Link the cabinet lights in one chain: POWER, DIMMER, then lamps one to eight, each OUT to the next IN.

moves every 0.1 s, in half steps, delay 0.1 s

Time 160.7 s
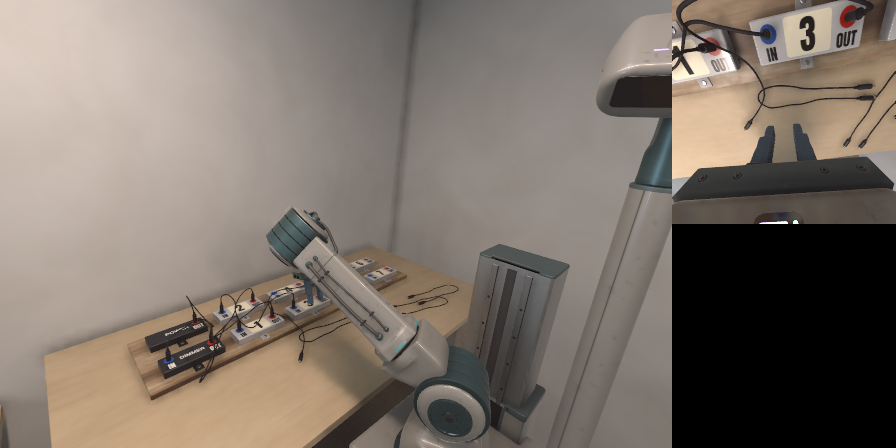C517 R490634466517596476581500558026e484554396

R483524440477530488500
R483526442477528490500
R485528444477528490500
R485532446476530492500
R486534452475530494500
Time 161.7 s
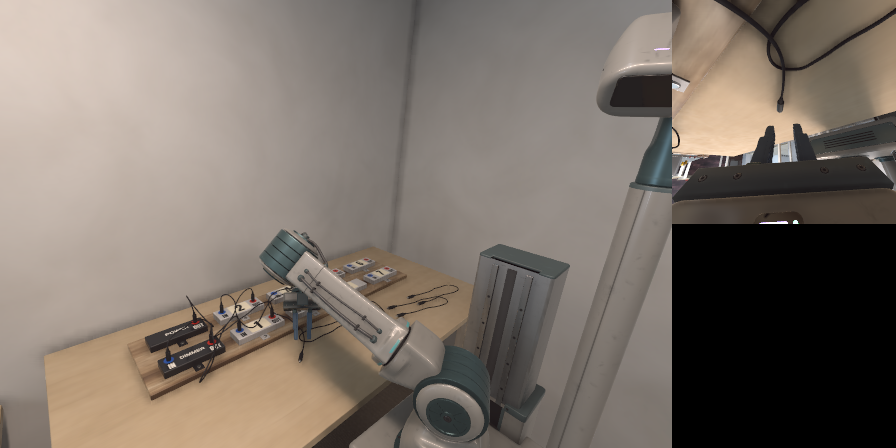C517 R483649440506572431600500508026e479567401

R497528490483520500500e523510540
R500518497490512500500e517506528
R500510500
hold
R498502499500500500500
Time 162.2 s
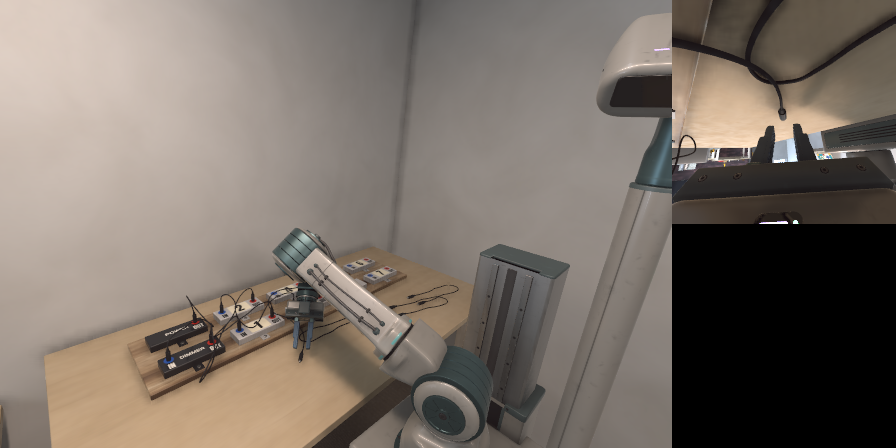C517 R483654439496564423600500495026e484569410

hold
R500506500
R500516497
R499524494
R499526494
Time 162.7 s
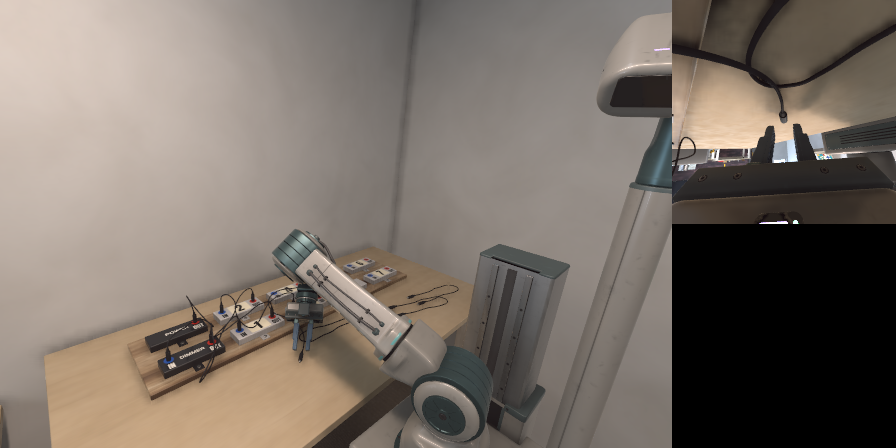C517 R482656438496564423600500495026e484570410

R500524497
R500518500
R500512500
hold
hold
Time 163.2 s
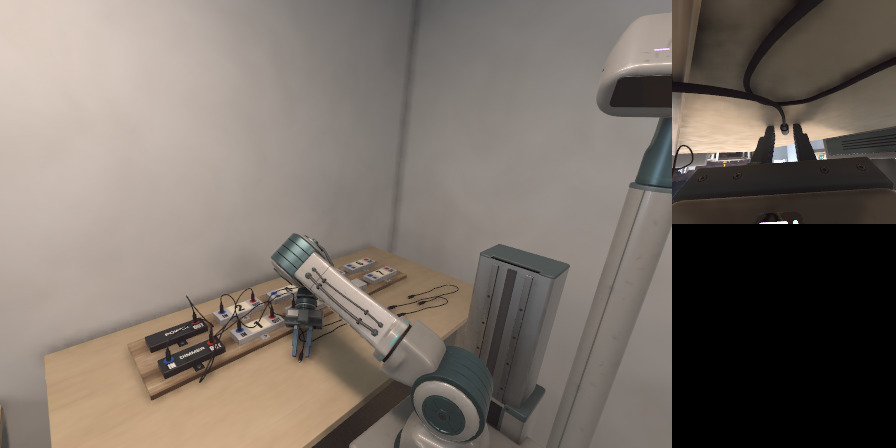C517 R482660438496564423600500495026e483572411

R500504500500500500493
hold
hold
hold
R500506500500500500481
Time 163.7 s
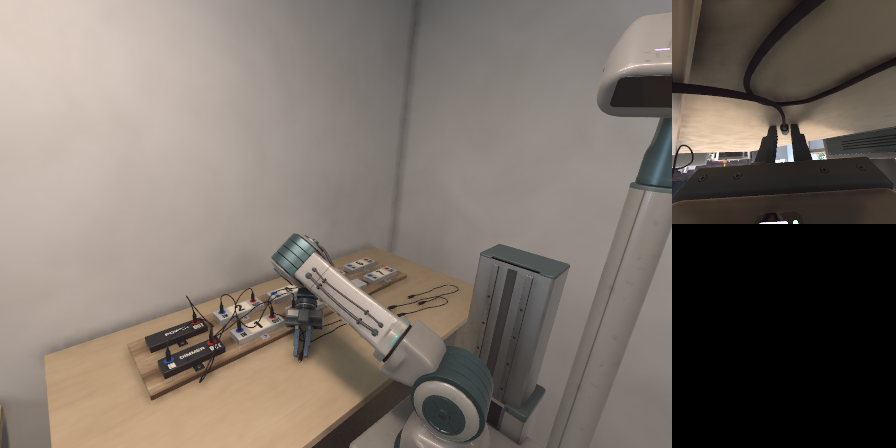C517 R482660438496564423600500495019e483573411

hold
hold
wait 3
R500488500506500499500
R499468504511498498500
R495448514521494498500
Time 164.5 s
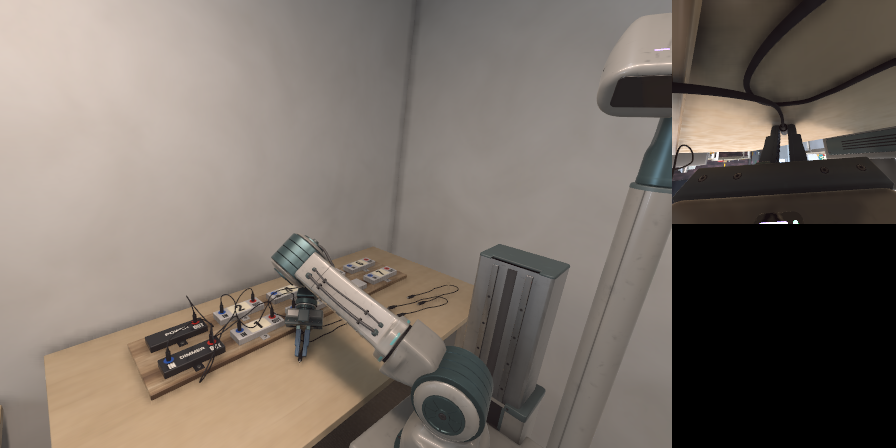C517 R482659438496565424600500495011e483572410

R489438524530488500500
R484438535537486500500
R479442544537488500500e498456453
R476448555536488502500e498470466
R472454564536488502500
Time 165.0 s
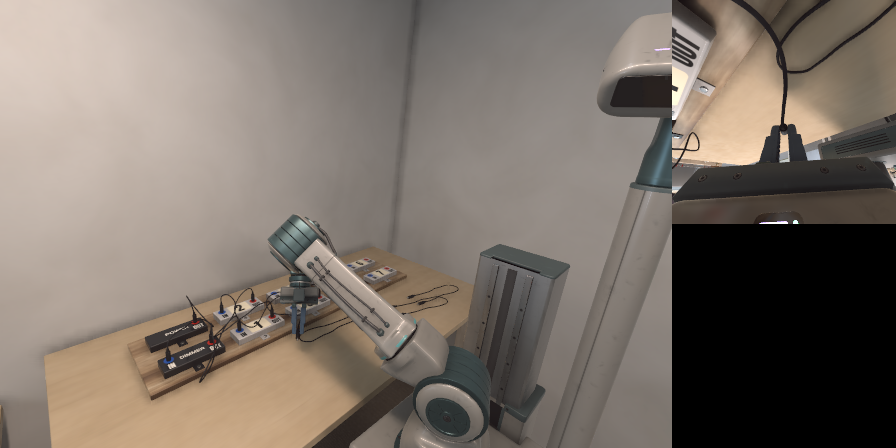C517 R479644445502583444600500504011e483558399

R470460570536488502500
R466466575538488503500
R464472581536488505500
R465476584537488508500
R464482585537488508500e495512504
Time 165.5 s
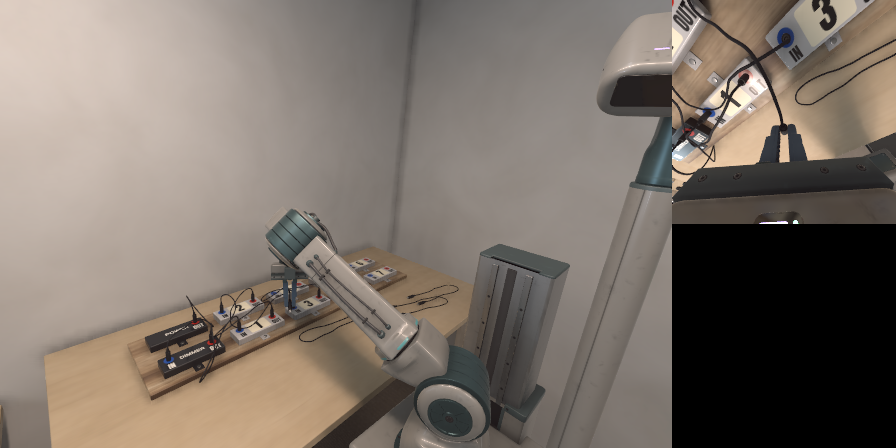C517 R470634464504596474599500515011e484555396

R462488587537488508500
R462494587537486508500
R464498585537488510500
R464506581537488510500
R466512579537488510500
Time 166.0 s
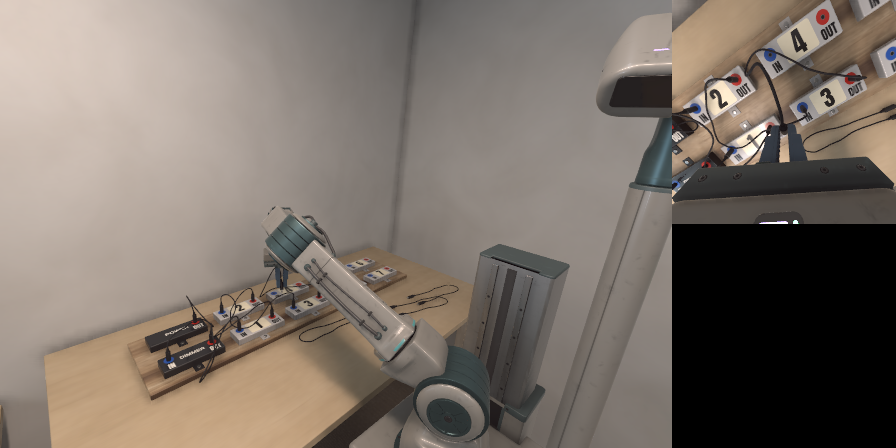C517 R461630487498600507596500526011e483558399

R468516573536488512500
R472522567536488512500e492516501
R477528558535488514500e491512498
R478534549535486514500
R486540539534486515500
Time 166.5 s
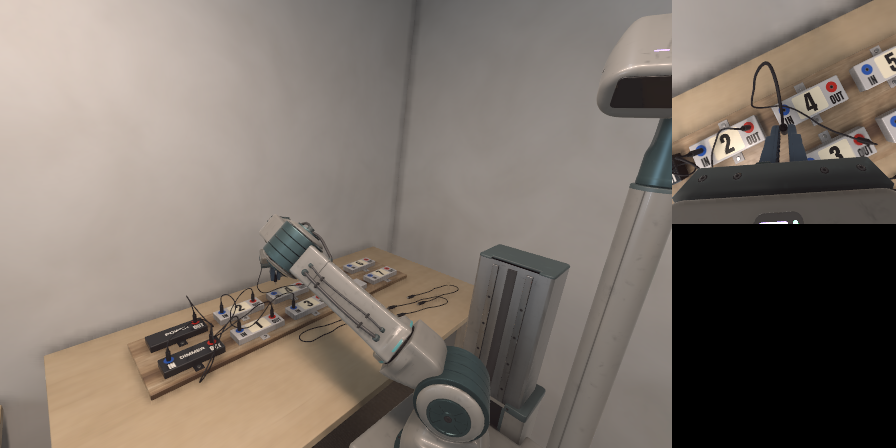C517 R452634505485592537593500537011e481562400

R491544528532488514500
R496538515524492511500
R499528504517496508500
R502516501
hold
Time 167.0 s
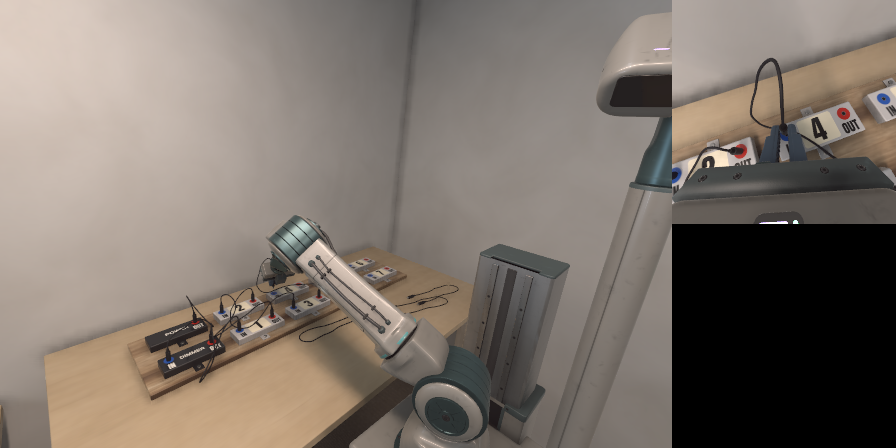C517 R450643512472578556589500545011e484559402

hold
hold
hold
hold
R501502498500484500500
R503502500500468500500
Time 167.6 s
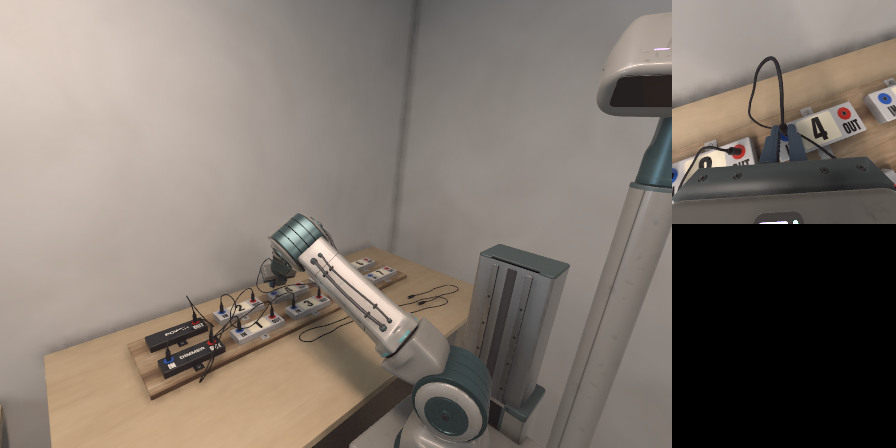C517 R450644512471577557589500545011e485559402

R505498504500462500500
R500498500498462499500e541488536
R498498499500462500500
R500498500500462500500
R502498501499462502500
